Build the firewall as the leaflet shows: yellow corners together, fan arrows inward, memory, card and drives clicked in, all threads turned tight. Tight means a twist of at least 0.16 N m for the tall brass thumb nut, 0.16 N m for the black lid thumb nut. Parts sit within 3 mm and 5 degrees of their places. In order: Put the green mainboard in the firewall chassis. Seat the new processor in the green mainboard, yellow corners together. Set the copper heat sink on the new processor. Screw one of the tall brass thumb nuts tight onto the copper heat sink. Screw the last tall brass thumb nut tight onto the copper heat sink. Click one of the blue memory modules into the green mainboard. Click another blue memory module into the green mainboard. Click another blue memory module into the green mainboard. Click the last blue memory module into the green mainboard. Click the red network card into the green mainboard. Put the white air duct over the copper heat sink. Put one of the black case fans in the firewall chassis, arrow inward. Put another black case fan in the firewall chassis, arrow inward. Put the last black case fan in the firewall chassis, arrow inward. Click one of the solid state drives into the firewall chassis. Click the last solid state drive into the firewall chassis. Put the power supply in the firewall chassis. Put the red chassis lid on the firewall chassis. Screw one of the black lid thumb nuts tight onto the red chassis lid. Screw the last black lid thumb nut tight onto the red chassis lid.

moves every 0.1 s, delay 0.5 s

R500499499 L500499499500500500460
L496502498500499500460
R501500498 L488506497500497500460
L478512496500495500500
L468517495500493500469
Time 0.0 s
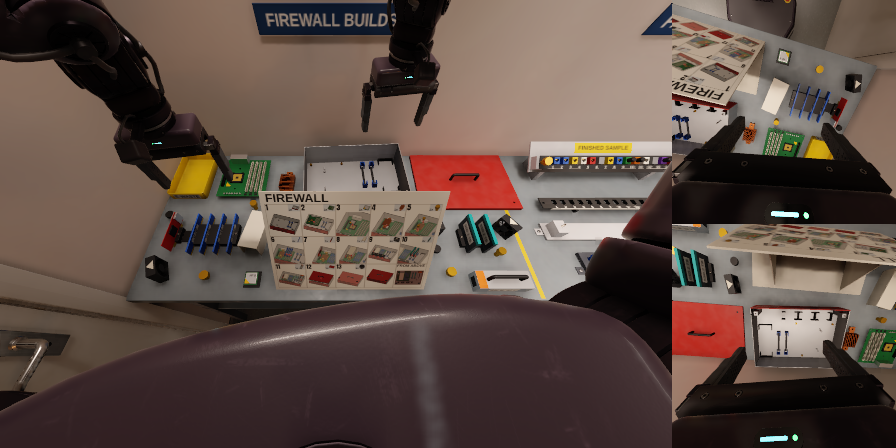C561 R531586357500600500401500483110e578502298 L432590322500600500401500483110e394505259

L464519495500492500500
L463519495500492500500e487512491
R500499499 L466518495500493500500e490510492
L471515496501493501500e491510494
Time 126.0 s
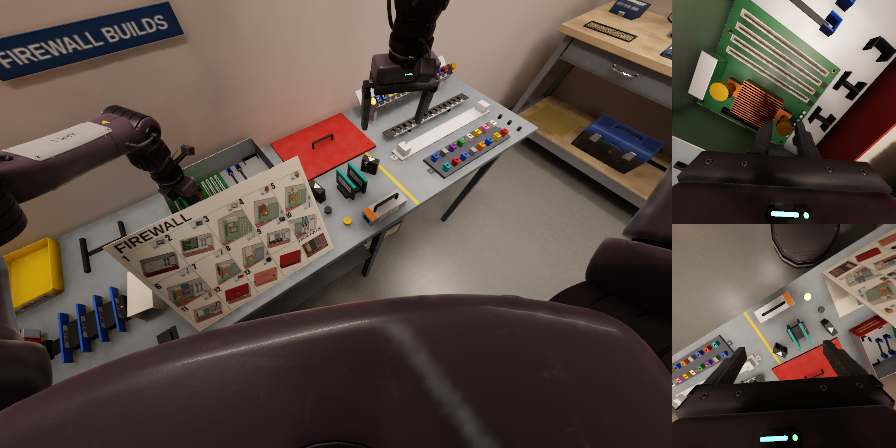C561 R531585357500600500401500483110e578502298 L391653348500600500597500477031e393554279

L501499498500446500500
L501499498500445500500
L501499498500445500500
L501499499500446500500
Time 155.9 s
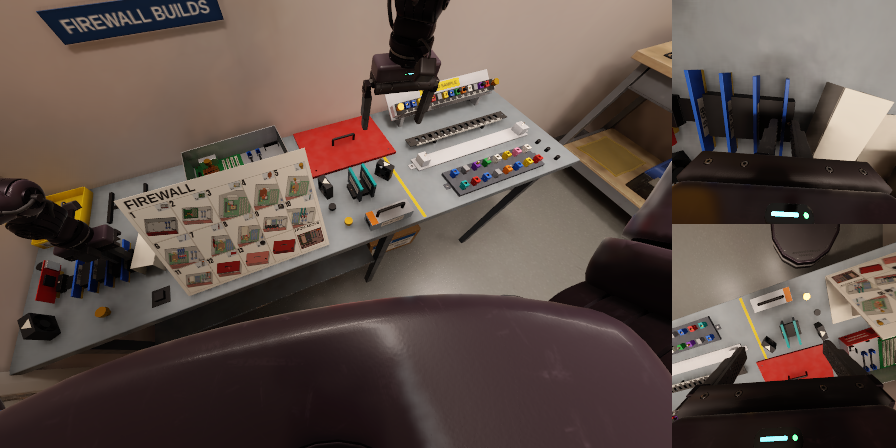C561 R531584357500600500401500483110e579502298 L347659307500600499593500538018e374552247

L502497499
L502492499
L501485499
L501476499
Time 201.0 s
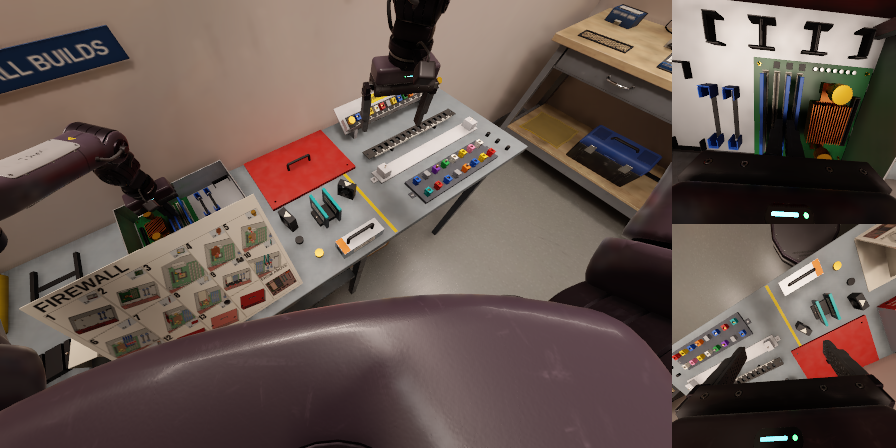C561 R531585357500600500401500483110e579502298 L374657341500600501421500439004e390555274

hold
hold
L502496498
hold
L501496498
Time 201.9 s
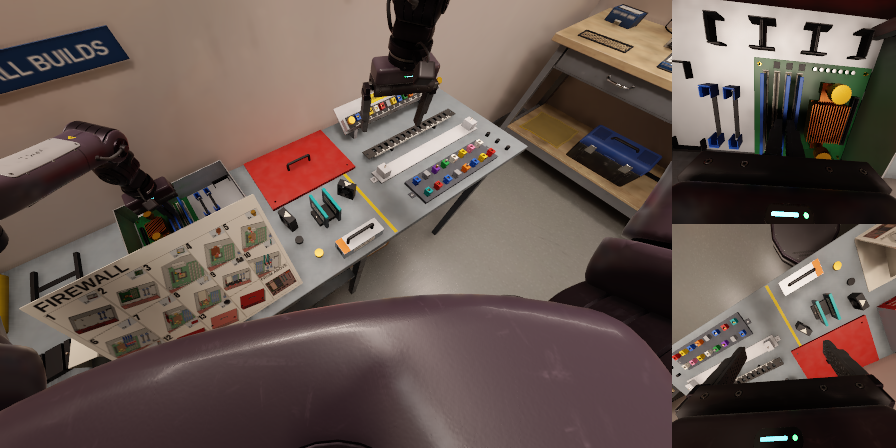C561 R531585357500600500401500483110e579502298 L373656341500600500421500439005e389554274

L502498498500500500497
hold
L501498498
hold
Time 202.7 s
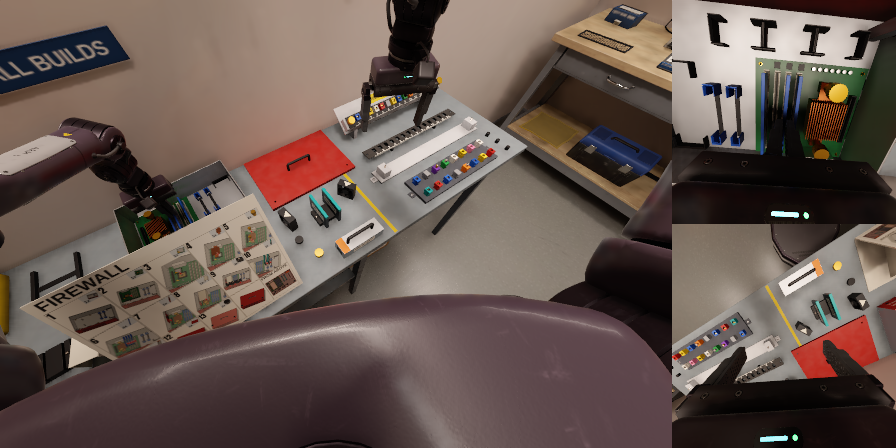C561 R531586357500600500401500483110e579503298 L373654341500600500421500439000e389554274

L501489499
L501478498
L501467497500501500500
L499463493500504500518
L492469482500512500500
L486481469499521500500
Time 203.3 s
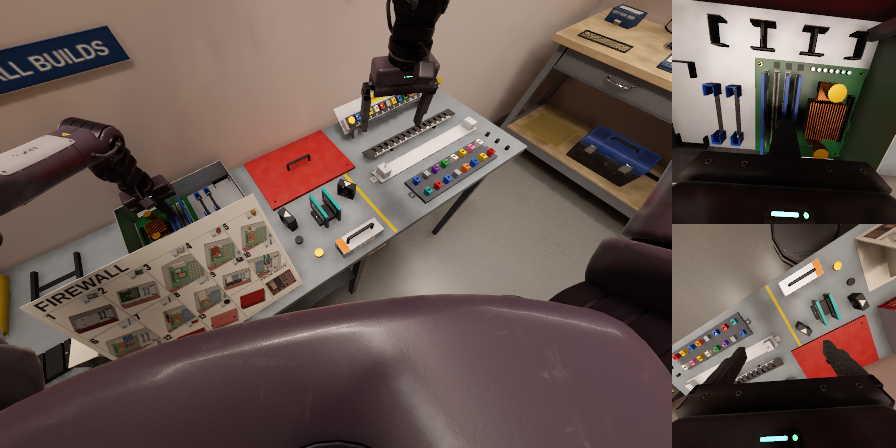C561 R531585357500600500401500483110e579503298 L373654341500600500421500439000e389553274

L482492463499525500500
L482498464500525500500
L487500473500519500500e492495483
L493499484500512500500
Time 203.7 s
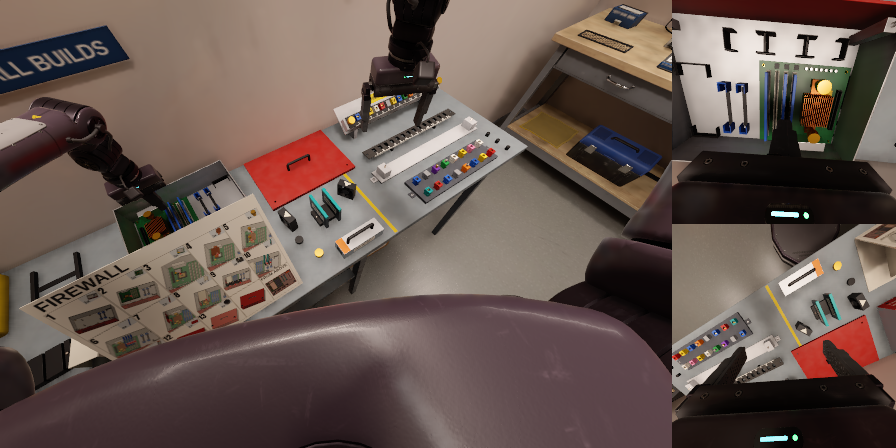C561 R531585357500600500401500483110e578502298 L372640340500600501418501443000e383545267

L499498493
hold
hold
hold
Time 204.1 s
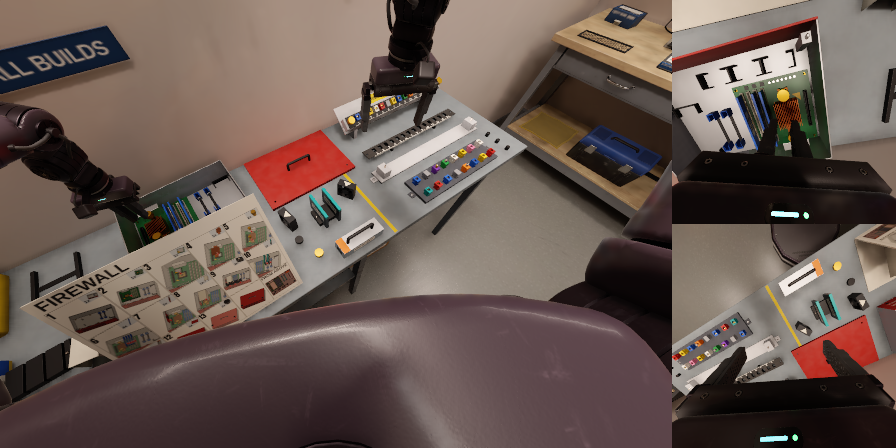C561 R531585357500600500401500483110e579503299 L364637325500600500403500476018e377542255

hold
hold
L501499498
L501499498
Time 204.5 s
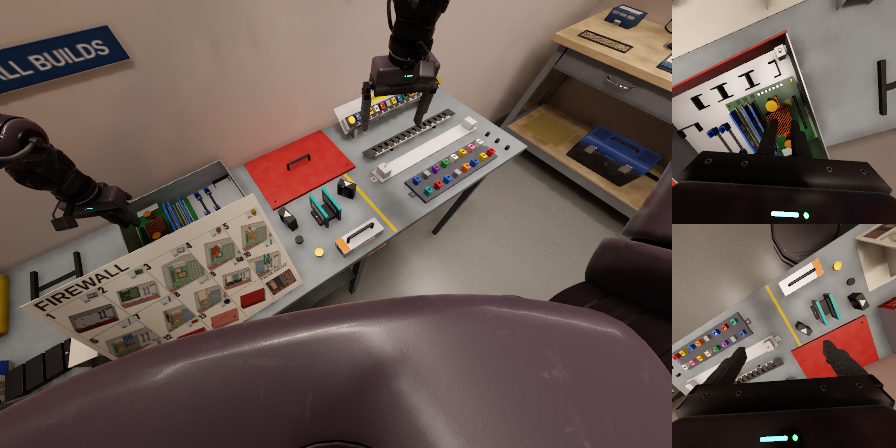C561 R531585357500600500401500483110e578503299 L363637323500600500401500483018e376542253

hold
hold
B499502504
B496507515
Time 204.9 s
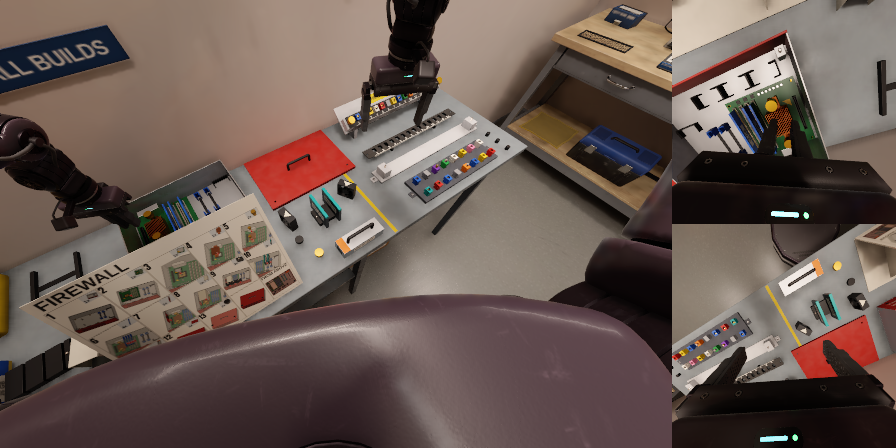C561 R531585357500600500401500483110e579502299 L363637322500600500402500483018e376542253

B491515531
B487522546
B483528557
B481531565
L499500498500501500500 B479533568
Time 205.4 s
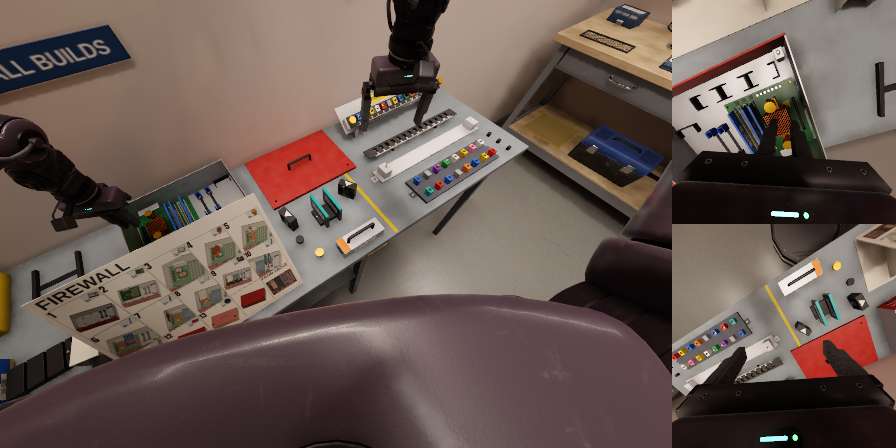C561 R531585357500600500401500483110e579502298 L363637322500600500402500482018e376542253

B480532568
B481529563
B484525555
B488520542
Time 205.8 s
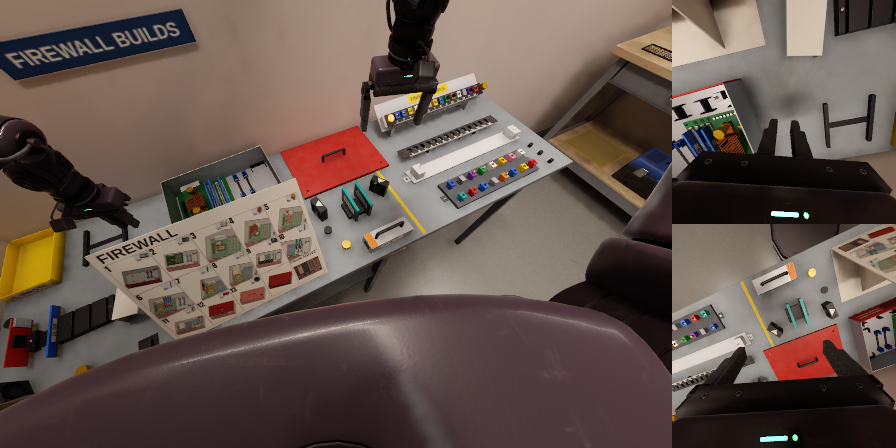C561 R531585357500600500401500483110e579502298 L363637322500600500402500482018e376542252

B492513527
B496506512
hold
hold
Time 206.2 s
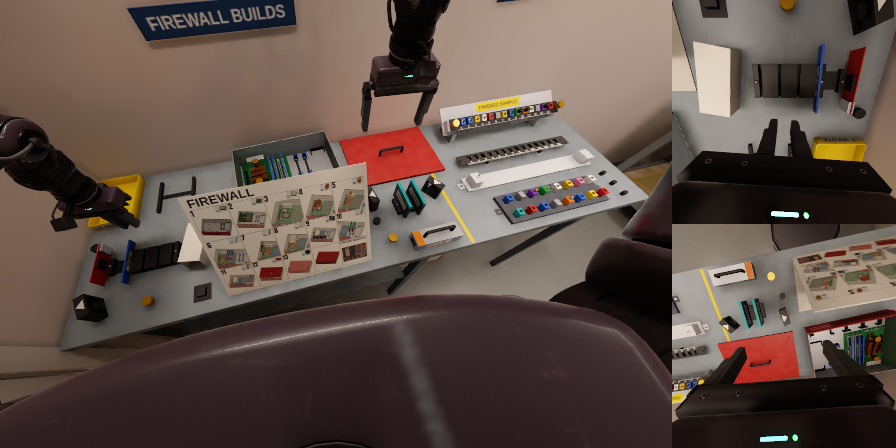C561 R532585357501600500401501483110e580503299 L364637322500600500401500483018e377542254

hold
hold
hold
hold
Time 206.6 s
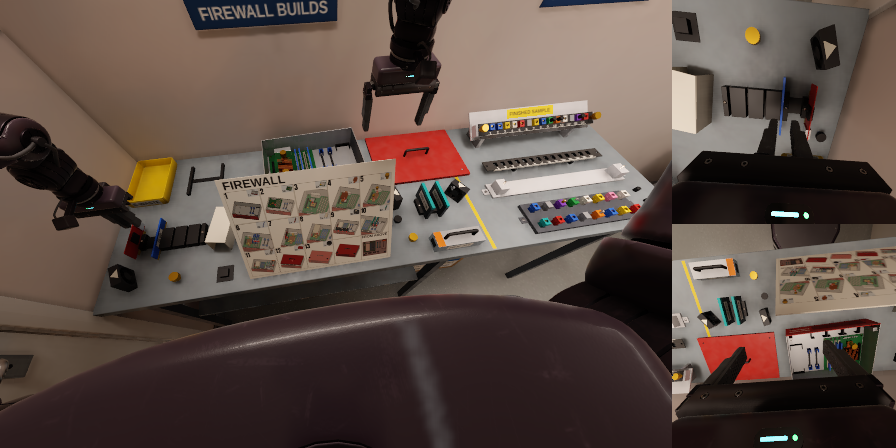C561 R532585358500600500401500483110e580503299 L364637323500600500401500483018e377542254

hold
hold
hold
L502507501
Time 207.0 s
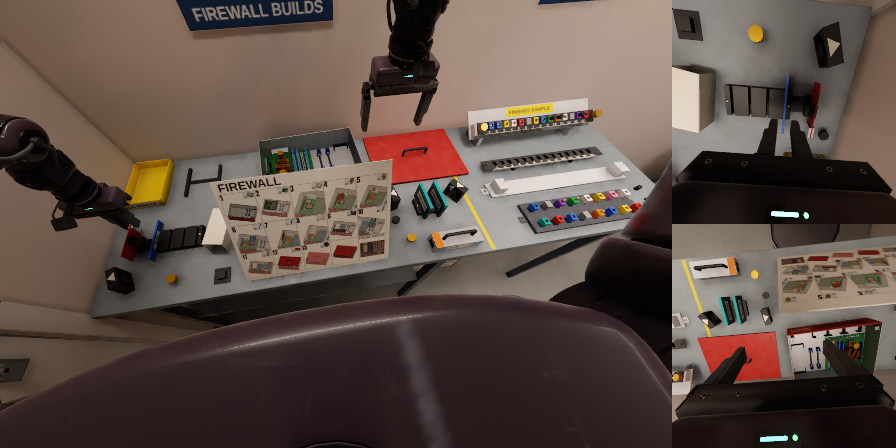C561 R531585357500600500401500483110e578502298 L363637322500600500401500483018e376542253

L501516501
L501525500
L501529500
L502523499
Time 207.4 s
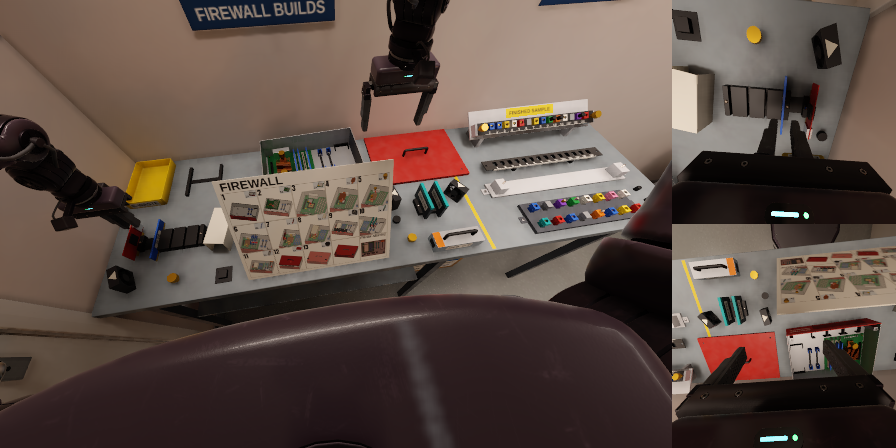C561 R531585357500600500401500483110e579503299 L363637322500600500401500483018e376542253

L502513499
L502505499
hold
hold
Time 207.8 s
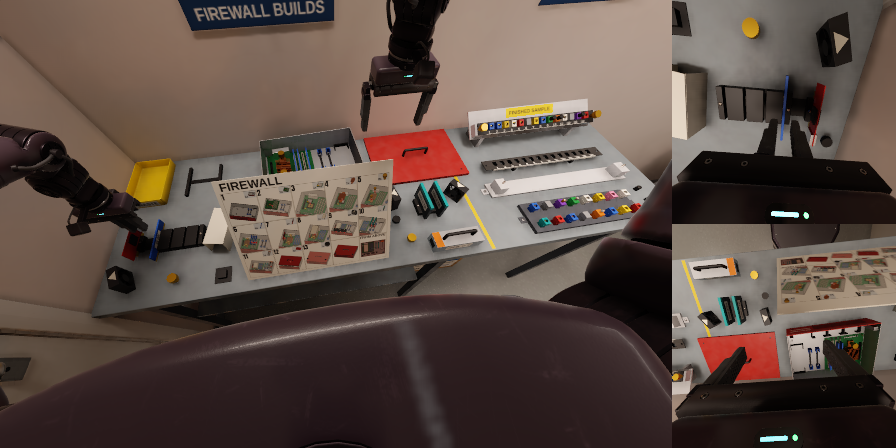C561 R531585357500600500401500483110e579502299 L363647323500600500401500483018e377546257

hold
L501506500
L501514500
L501517499
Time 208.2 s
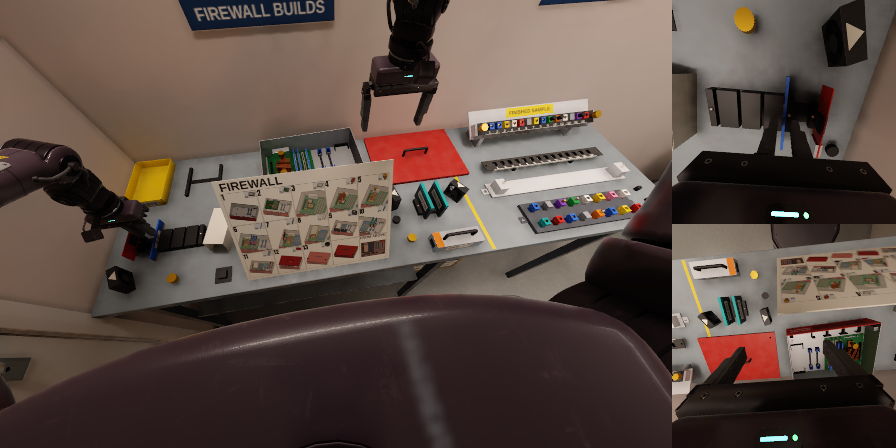C561 R531585357500600500401500483110e579502299 L363651323500600500401500483018e377548257

L501515499501500500482
L501509499
R501499498
hold
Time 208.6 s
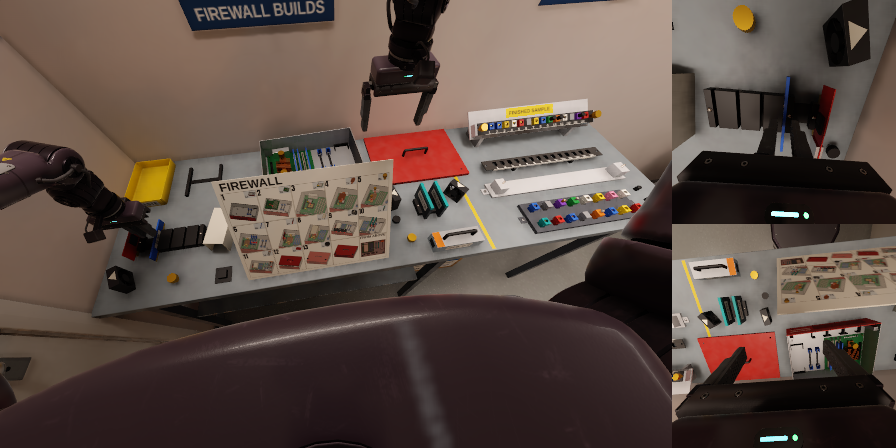C561 R531585357500600500401500483110e579502299 L363655323500600500401500483018e378549259

hold
hold
L501498499
L501492499
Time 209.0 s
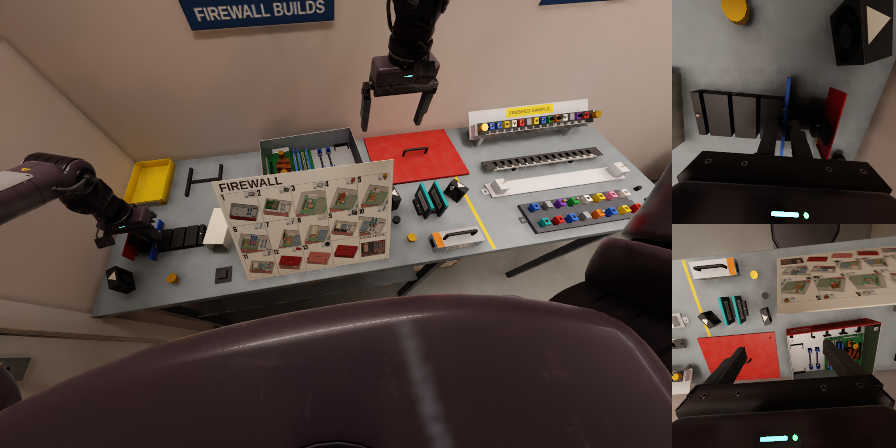C561 R531585357500600500401500483110e579502298 L363659323500600500401500483008e379552259

L501485499
L501475498e499488499
Re496501502 L501467498e499484498
L502461499
L502458498
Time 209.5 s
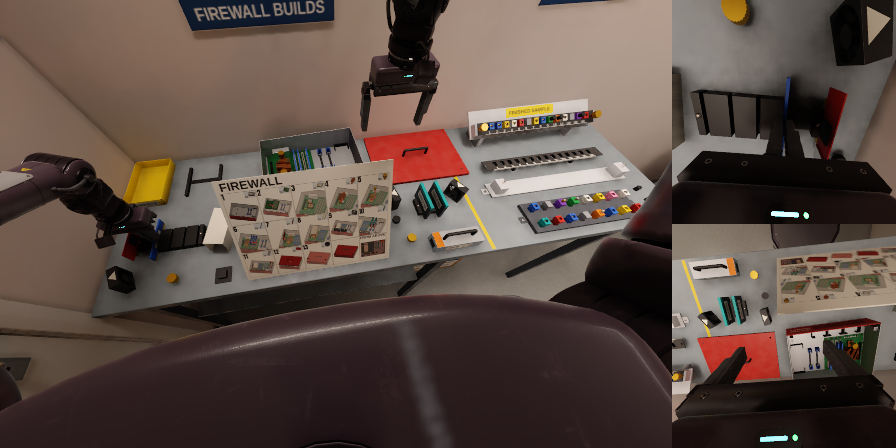C561 R531585357500600500401500483110e579502298 L363659323500600500401500483003e378551259

L501459500499504500500
L501467500499509500500
L502478503500518500500
L502488504500528500500
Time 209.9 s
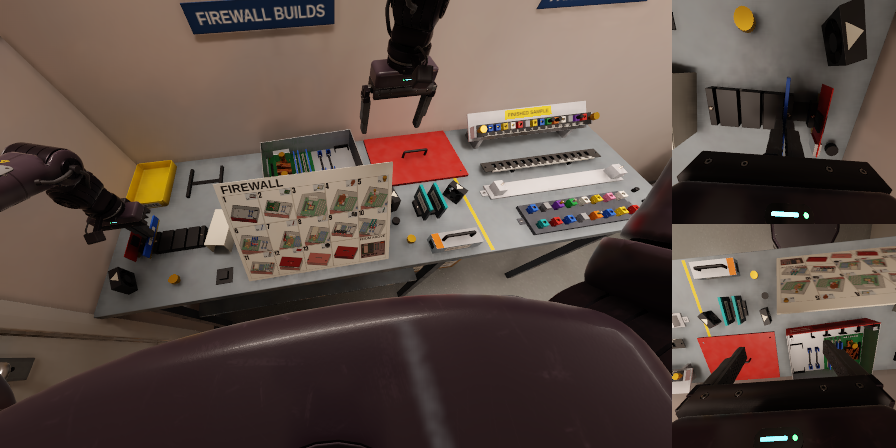C561 R531586357500600500401500483110e579503299 L363648323500600501401500483003e377545255

L502495505500534501500
L503498506500536501500e507493513
L503499507500537500500e508492514
L502498507500537500500
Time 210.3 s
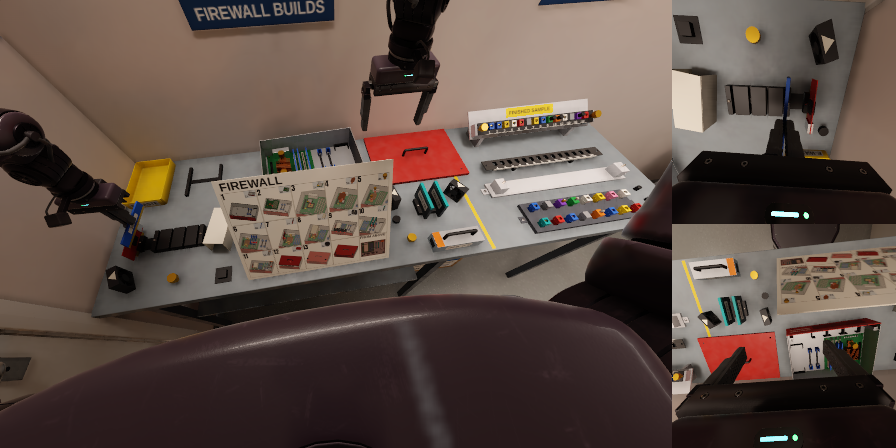C561 R531585357500600500401500483110e578502299 L363632324500600500400500493003e376540254

L502498506500538501500
L503499505500538501500e506502512
L502499505500537500500
L502499506500537500500
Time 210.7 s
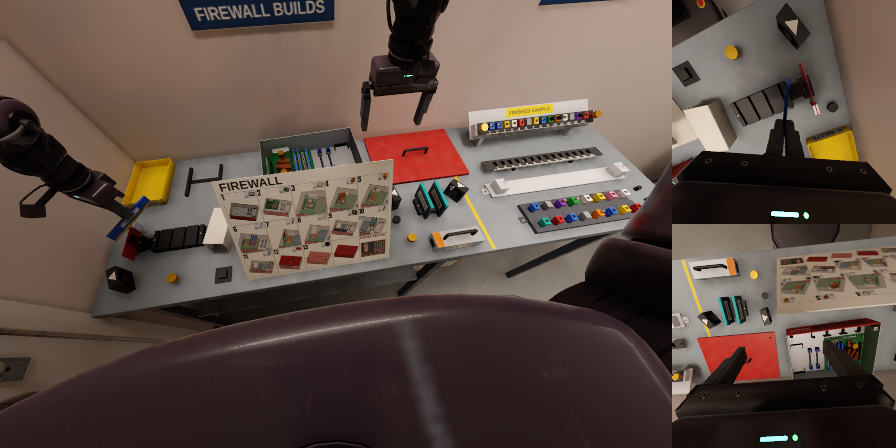C561 R531585357500600500401500483110e579502298 L364630326500600500410500544003e378537257

L502498506501534500500e506502511
L503498505500529500500e505504509
L503499502500520500500e505502509
L502499501500512500500
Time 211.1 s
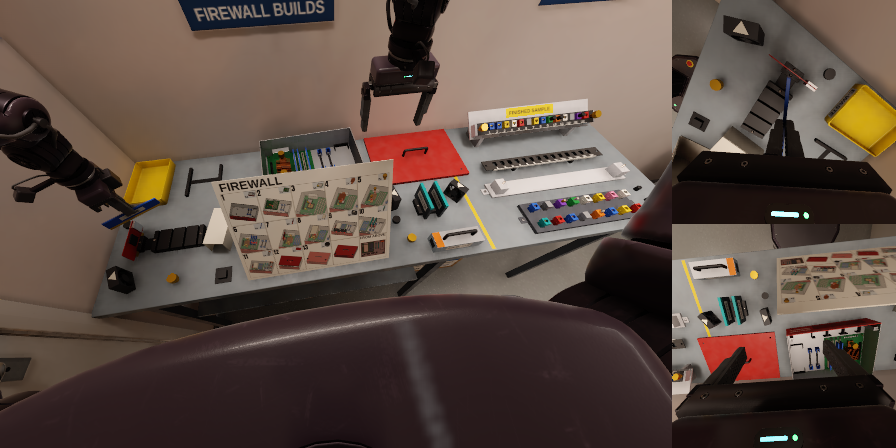C561 R531585357500600500401500483110e578502298 L364630330500600500448500586003e380536261

L501499499500506500500
hold
hold
hold
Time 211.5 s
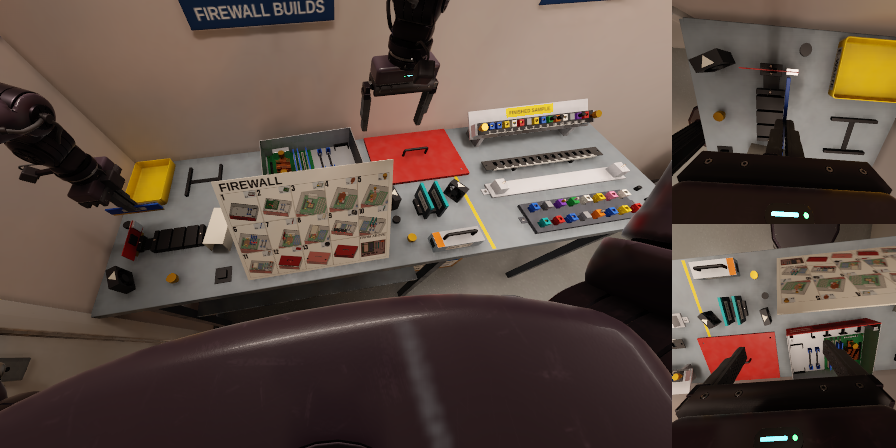C561 R531585357500600500401500483110e578502298 L365630333500600500493500600003e382537263

B501498496
B504490485
B508479470
L506497501500500501500 B512469455
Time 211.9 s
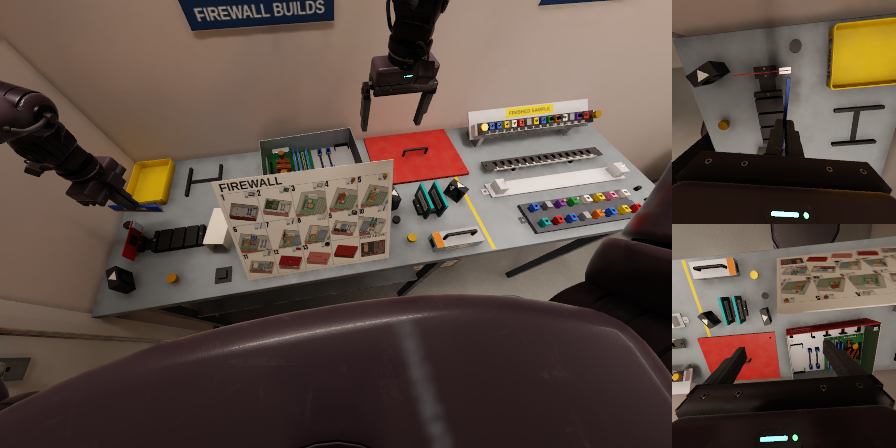C561 R531585357500600500401500483110e578502298 L365630333500600500501500600003e382536263

B515461443
B517455435
B517452431
L499499496 B516453432
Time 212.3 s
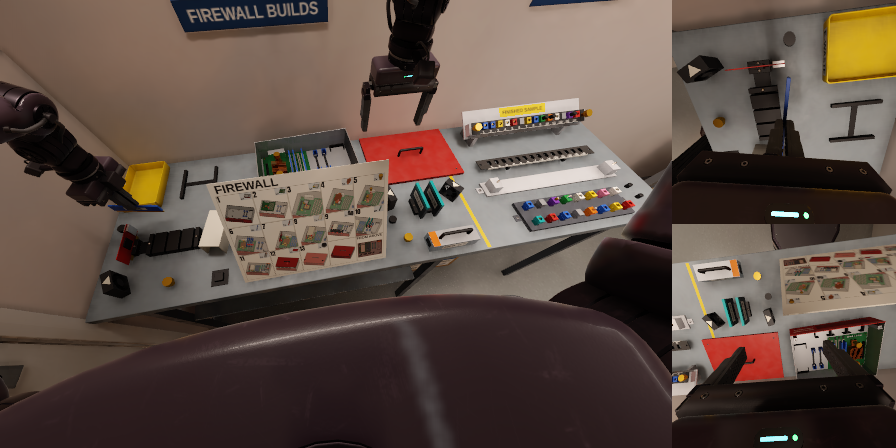C561 R532585358501600500401501483110e581503300 L366631333501600500501500600003e385536265

B515457437
B514463445
B511470456
B507480470
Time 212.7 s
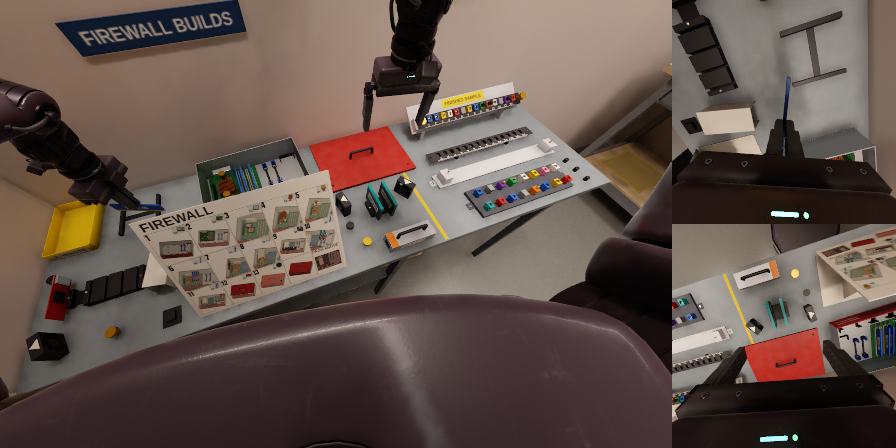C561 R532586357500600499401500483110e579502297 L365630333500600500501500600003e382536262

B503491486
hold
hold
hold
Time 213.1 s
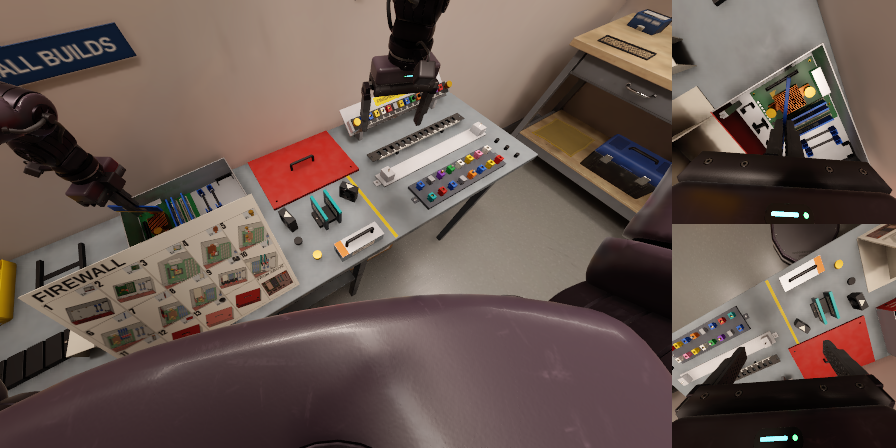C561 R531585356500600500401500483110e577502297 L364630332500600500501500600003e380536262

hold
hold
hold
hold
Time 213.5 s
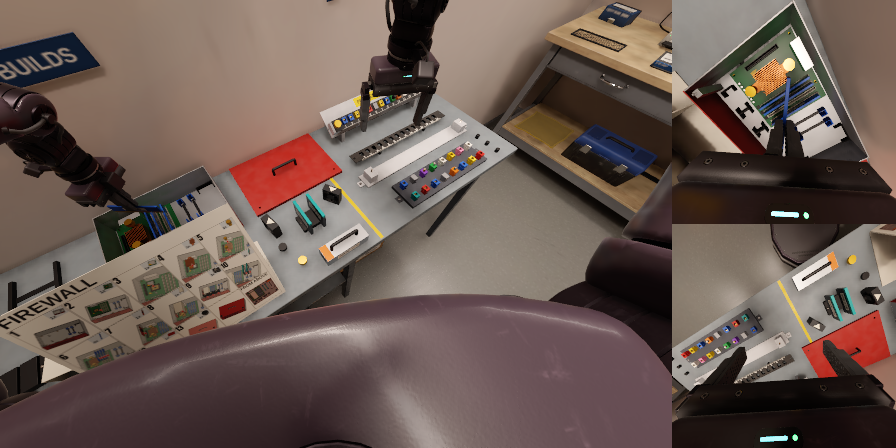C561 R530585357500600500401500483110e578502298 L364630332500600500501500600003e381536263

hold
hold
L501499500500508500500
L502499502500517500500
